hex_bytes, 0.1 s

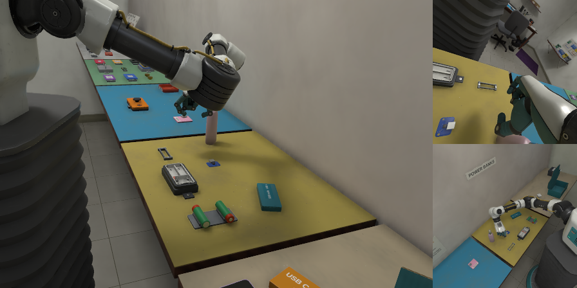R -49 370 1097, 0 100 0, -100 0 7, 30, tips 16 16 107, 16 78 108, 6 43 74, -10 41 66, -22 39 60. Base. Camera 1381, 2 39 92, 100 -6 0

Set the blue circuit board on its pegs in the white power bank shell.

8247DA8257FD8027B9B09800800800800800800800800800800800800800800800800800800
